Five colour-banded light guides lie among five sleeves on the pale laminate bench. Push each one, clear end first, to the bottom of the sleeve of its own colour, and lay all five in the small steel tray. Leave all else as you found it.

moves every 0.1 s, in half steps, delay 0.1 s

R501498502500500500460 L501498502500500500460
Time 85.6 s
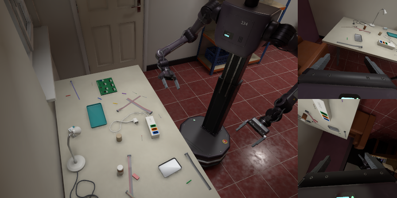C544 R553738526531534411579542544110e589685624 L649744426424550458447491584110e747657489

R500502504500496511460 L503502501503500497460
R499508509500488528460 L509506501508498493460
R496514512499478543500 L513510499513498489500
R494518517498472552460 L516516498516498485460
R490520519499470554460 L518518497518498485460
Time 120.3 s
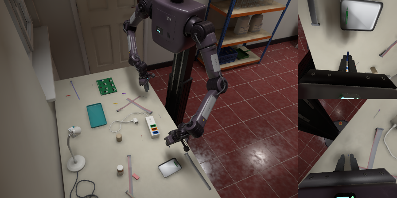C544 R509773557524597490462500408017e470676634 L542770430472593523414487451005e603679469

hold
R499502503 B500500500
R499512503
R499524503
R499538503
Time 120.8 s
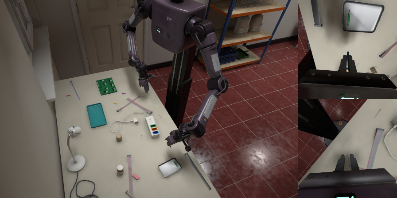C544 R508775557524597491462500407017e470677632 L542770430472593523414487450005e604679469

R497548503
R497552503
R498552505499498498500
R500540504
R499526503
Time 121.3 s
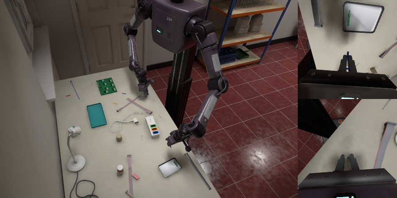C544 R508789557525596491463501407017e472681628 L543770430472593523414487450005e604679469

R501518502
R501512502
R499506503
hold
hold
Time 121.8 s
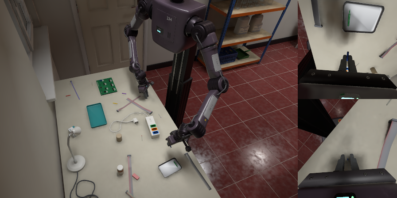C544 R508792557525596491463500407017e473682627 L543770430472593523414487450005e604679469

R499504503501500502483
hold
hold
hold
hold
hold
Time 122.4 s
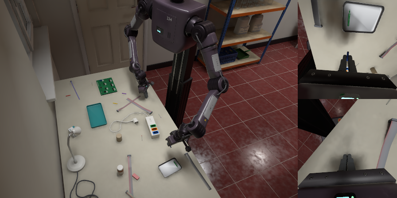C544 R507792557524597491463500407002e473682626 L543770430472593523414487450005e604679469

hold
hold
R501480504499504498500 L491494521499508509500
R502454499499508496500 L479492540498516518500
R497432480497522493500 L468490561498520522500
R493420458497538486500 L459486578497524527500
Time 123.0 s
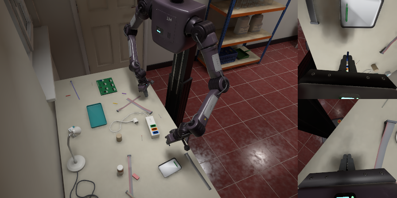C544 R507787557525596490460500408002e472680629 L540769434468592524412481456005e606679471

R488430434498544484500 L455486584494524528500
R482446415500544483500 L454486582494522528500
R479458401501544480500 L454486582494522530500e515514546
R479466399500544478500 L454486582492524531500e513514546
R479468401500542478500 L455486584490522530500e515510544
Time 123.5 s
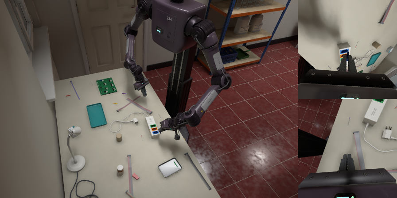C544 R504770537532592477428508431002e473683625 L528766456451582528413456477005e613682483

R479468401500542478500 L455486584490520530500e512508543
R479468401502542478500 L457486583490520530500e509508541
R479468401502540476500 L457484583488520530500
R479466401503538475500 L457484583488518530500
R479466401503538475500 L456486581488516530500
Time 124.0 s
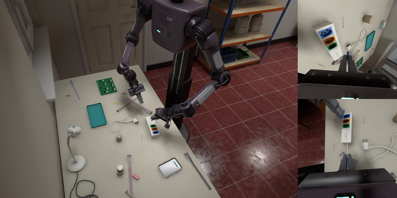C544 R498761509540584464410527465002e477690608 L515762479435569532427432500005e616685495

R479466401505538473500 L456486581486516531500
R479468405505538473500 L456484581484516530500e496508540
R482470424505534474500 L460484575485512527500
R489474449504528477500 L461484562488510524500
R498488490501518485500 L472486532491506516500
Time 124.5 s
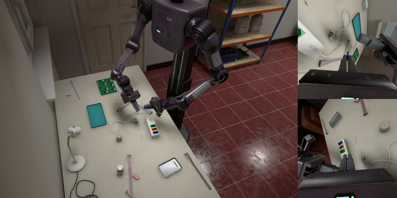C544 R492753482546575453414551499002e479692587 L502758500423554534450416520005e616686505

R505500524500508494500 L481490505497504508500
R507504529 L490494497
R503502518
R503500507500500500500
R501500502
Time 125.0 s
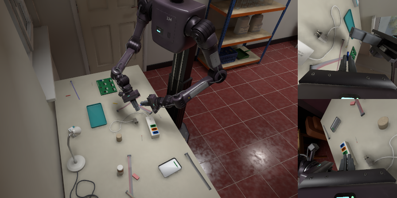C544 R493752484547572450418557507002e481693590 L497756503420549535458413525005e614688505

hold
hold
R503498503506494500500
R503498503513490499500
R503500503515488499500
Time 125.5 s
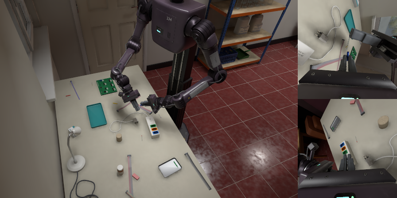C544 R493752484548573452418558506002e480693589 L497756503420549535458413525005e614688505

R503502503515488499500
R503500503
R502498506504498500500
hold
hold
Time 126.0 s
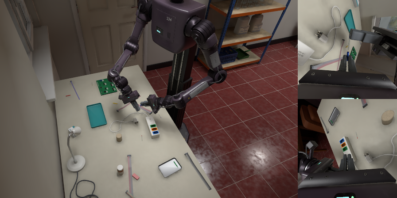C544 R493752484552577463418557506002e477691581 L497756503420549535458413525005e614688505

hold
hold
hold
hold
R502500506497500499500
R504502511
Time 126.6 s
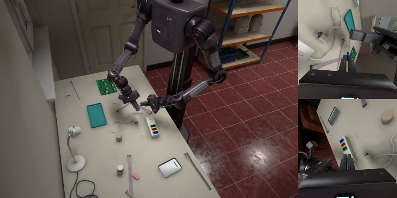C544 R493752484552577463418557506002e477690581 L497756503420549535458413525005e614688505

R502502512498502501500
R503500507
R503500507
R503500507
hold
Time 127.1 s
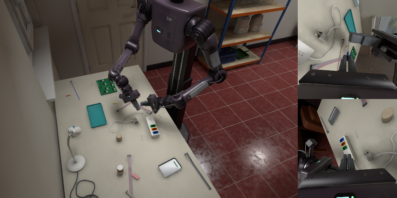C544 R494753486551577462418557506002e478691584 L497756503420549535458413525005e614687505

R502500506
hold
hold
R501500508
R504502516
R505502519
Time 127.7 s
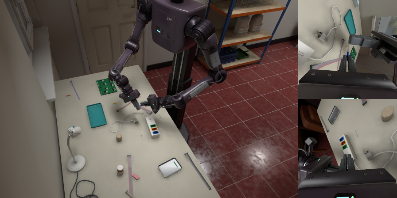C544 R494753488551577462418557506002e478691585 L497756503420549535458413525005e614687505

R505502519
R505502518
R505502518
R505502518
R504502516
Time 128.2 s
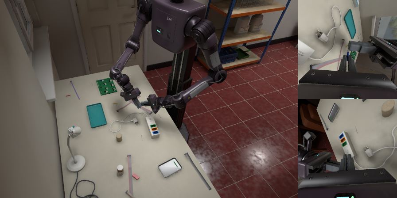C544 R495754492551577462418557506002e479692590 L497756503420549535458413525005e614688505

R503502514
R503502514
hold
R503500507
hold
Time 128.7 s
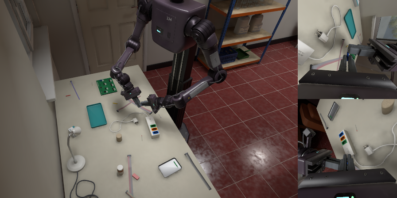C544 R496754495551577462418557506002e479693592 L497756503420549536458413525005e614688505

hold
hold
R501500502
R500500500502498499513
hold
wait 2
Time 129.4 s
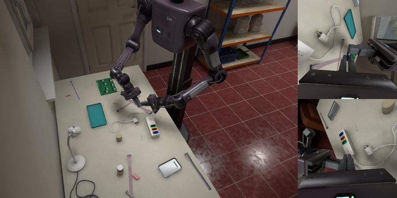C544 R496754495552577462419558506002e479692592 L497756503420549535458413525005e614688505

hold
hold
R499496498
R493486492
R484476487 L502500499501498497500
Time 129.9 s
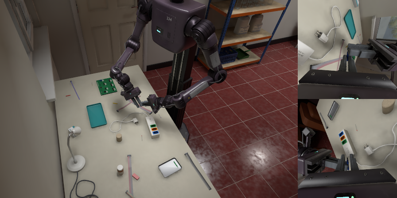C544 R496754495552577463418558506015e479692592 L497756503420549535458413525005e614688505

R484476485500502500500 L506502489511490489500
R484480487503504501505e481492484 L513506478522480479500
R479482491510510503500e471486485 L519508465531470469500
R471480498516518502500e464484490 L523510455536464465500
R470488518519520504500e466484506 L526512450536462465500
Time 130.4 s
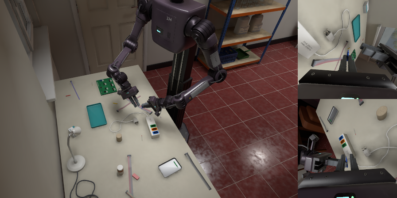C544 R491749491549579463418556511016e474690588 L500757498423556532442418505005e614687507

R473498536517520504500e470486522 L528512449534460466500
R477504545517520504500e473488532 L528512449532458466500
R482508548517522504500e476488533 L528512449532456466500
R484510547517522504500e484492532 L528512449531456469500
R484510547517522504500e486490531 L528512449529454470500
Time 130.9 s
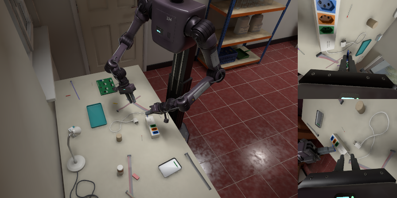C544 R483749499539587468421549537020e466687594 L507761483433570524429447454005e612688507

R484510547515522505500e482488532 L528512449529452470500
R484512547514522508500e489490532 L528512449527450470500
R484512549515522505500 L528512449525450471500
R484510549515522505500 L529510448524448474500
R485510546514524508500 L529510448522446474500e474510499
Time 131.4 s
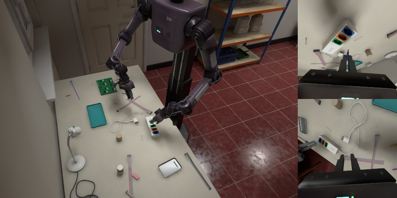C544 R478752512528593474430538560020e463684604 L515765468445582516450484415005e607691507

R485510546512524508500 L529512448520446475500e470510501
R484510547511522506500 L527510447519444476500
R484512547511524506500 L527510447517442477500
R484512547512524508500 L529510446516442479500
R485510546510524509500 L529510448514442480500
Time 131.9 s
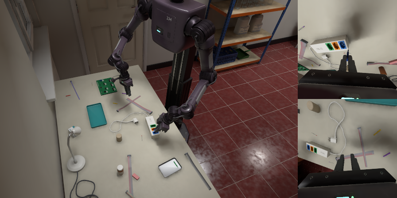C544 R473755525516597480444525579020e465683613 L523768453459591508501509400005e600693506

R486508548510524509500 L529510448512442481500
R484510549510524509500 L529510448508440482500
R484510547508524510500 L529510448506440483500
R484510547508524510500 L529508448507440485500
R484510547508526510500e513494529 L529508448505438485500
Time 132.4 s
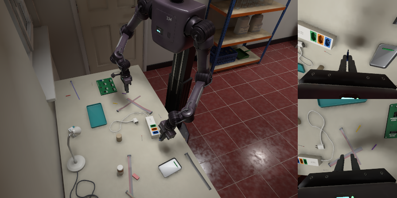C544 R469758537504599487462513592020e466680622 L531771438474596498557514419005e593695505

R484510547506526511500e516494530 L529510448501438487500
R486510548506524511500 L529508446499438487500
R484508549506524511500 L531508447498438488500
R485508546504524511500 L531508446496438489500
R485510546504524511500 L529510448494438489500
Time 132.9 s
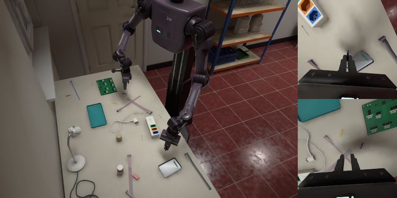C544 R464761550492600495485504599020e469677631 L539774423489599490594507467005e589695502

R485510546505524513500 L529512448491438493500
R485508546503524514500 L529512448489440494500
R487508544502522512500 L525514454489444494500
R487508539502520510500 L522516462490450495500
R490506530501518508500 L518514469488456496500
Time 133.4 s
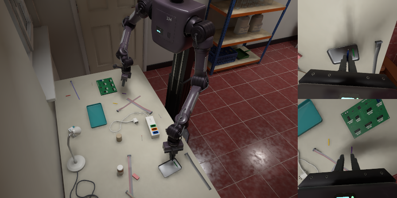C544 R459764563480598501507500600020e469671639 L547778409506598481597499525005e586694494

R493502522501514508500 L514510480490464497500
R498500511500508506500 L507504491493480498500
hold
L501498504500500500500
hold
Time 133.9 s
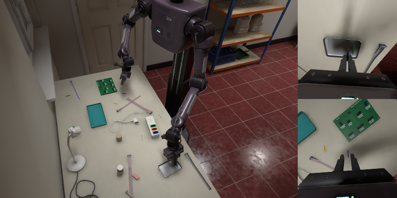C544 R457765568475597505518500598020e469669642 L550781404513596477587500550005e584694490

hold
R501500502
R503498497499496498495 L501494502500502500500
R508496486500490494500 L498484507503506501500
R512494474498484490500 L493478520505522502500
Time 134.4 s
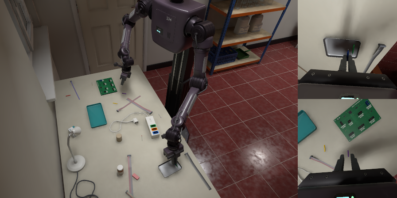C544 R458764567476597504516500599020e469669641 L550780404513597477587500549005e584694490

R512492465498480490500e500520478 L480478538510544503500
R517490459498478488500 L474482550512560504500
R517490459498476488500 L472484556513564506500
R517490459496476489500 L474488555511564506500
R518490457496478489500 L472490556509564507500
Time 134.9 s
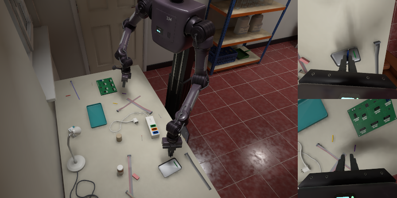C544 R462762556486599498495502600015e470674636 L543774416500599484600501502005e588695498

R518490457496478489500 L472490556506564511500
R516490458494476489500 L472490556504564511500
R516490458495476491500 L473490553502564512500e505500513
R519488459495476491500 L472490556501564513500
R519488459494478489500 L474490555499564513500
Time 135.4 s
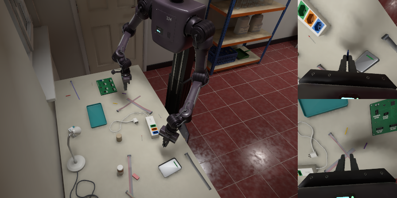C544 R466759544497600491473508596015e470680627 L535772431483598493582510443005e589696506

R517490459494478489500 L472490556498564516500
R516488458492476490500 L472490556494564517500
R516488458491476493500 L472488556492562518500
R518488457491478493500 L474488555490562519500
R519488459490478491500 L474488555488560519500
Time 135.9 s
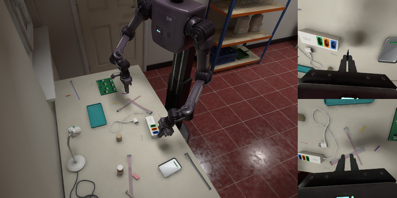C544 R471756532509598485453518587015e468683619 L527769446466594503531514406005e594695508

R516488458491478493500 L472490556485560523500
R517490459491478493500 L472488556483560523500
R517488459488476492500 L472488556481558524500
R516488458489476494500 L474488555480556525500e520494503
R517488459489478494500 L474486555478556526500
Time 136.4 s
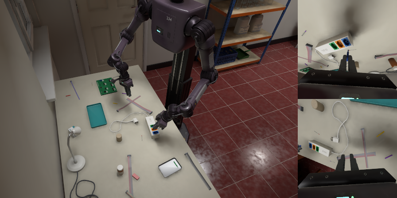C544 R475754520521595479437530572015e467685610 L519766461451587512473498404005e603692508

R517486459487480494500 L474486555476554526500
R517486459487478494500 L472486556477552528500
R519488459487478494500 L473486557475552529500
R516488458485480495500 L474488555471552530500
R516488458485480495500 L474488555470550533500e512494504
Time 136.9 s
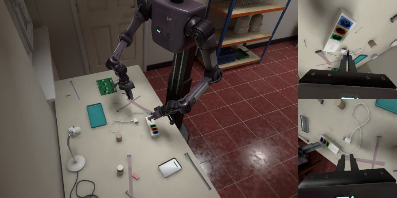C544 R480750508531591473426541553015e465686601 L511763477438576521434465434005e609690508

R517488459485478495500 L474486555468546534500
R517488459485478495500 L473486557466546534500
R517488459485480495500 L475486557466544534500
R519490461483480496500 L474486555465542537500
R524494463483482496500 L477486552464538535500
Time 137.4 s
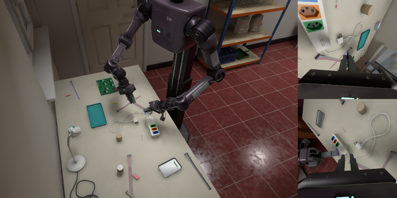C544 R484747496542585468420551531015e465686592 L503759492427562529432428483005e613688508

R528498468483482496500 L478486549467534532500e500500500
R530506482481482496500 L481488541470530528500e496502500
R526514501484484498500 L486492531474524527500
R522518513489488498500 L493494520482516520500
R514514514493494498500 L497496510
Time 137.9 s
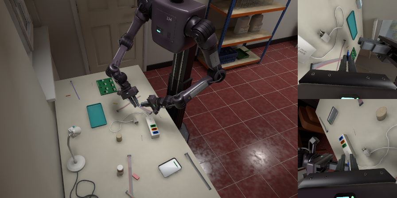C544 R492749490551578463418557509015e467687588 L497757503420550535456413523005e613688507

R512514515 L501498502498502501500
R514516514
R513516512
R510510509
R507504508
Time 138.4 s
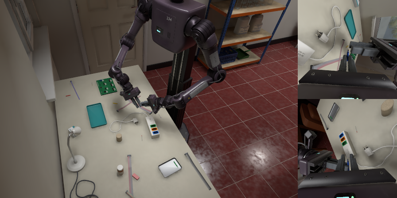C544 R495754493552577462419558506015e468688592 L497756503420549535458413525005e613688507

hold
R501500502
hold
hold
hold
R503498501500500500485
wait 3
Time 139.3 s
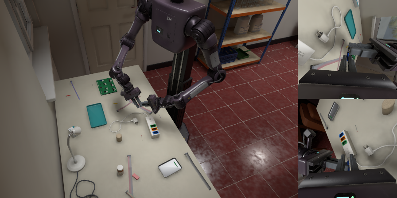C544 R496754494552577463419558506015e469688592 L497756503420549535457413525005e613688507

hold
hold
hold
hold
R492488495
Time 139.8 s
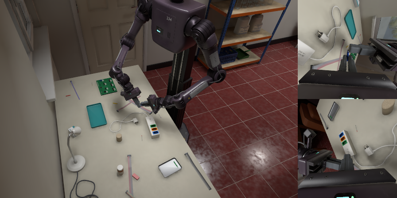C544 R495754494552577463419558506000e469688592 L497756503420549535457413525005e613688507

R482476487 L501498502502498499500
R484476485 L505502492511490489500
R486482486503502501520 L513506478522480479500
R479480491510510503500 L521510464529472470500
R471478498517518504500 L527512453534466466500
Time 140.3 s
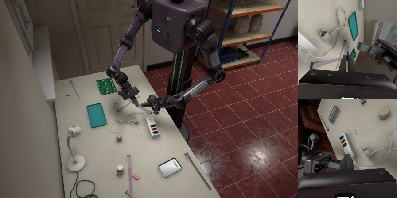C544 R492750491551577463418557507000e467687589 L498757500422553533449415514005e613688507

R470486516519520504500 L528512449536462465500
R473500536517520504500 L528512449536460465500e489506504
R477506545517522504500 L526512450534458466500e485508506
R480508548517522504500 L526512450532456466500
R482510549517520504500 L528512449530454467500
